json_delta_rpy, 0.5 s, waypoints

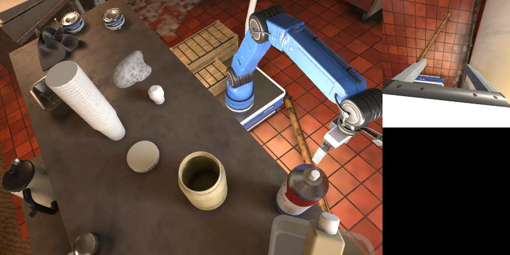R 973 -226 915, 2 0 -100, -1 -100 0, 128. Camera 1064 -731 1791, -48 15 -86, 54 82 -16

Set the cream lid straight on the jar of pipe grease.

{"arm": {"position": {"x": -64.2, "y": -38.4, "z": 185.4}, "rotation": {"roll": -0.3, "pitch": -16.2, "yaw": -18.3}}}
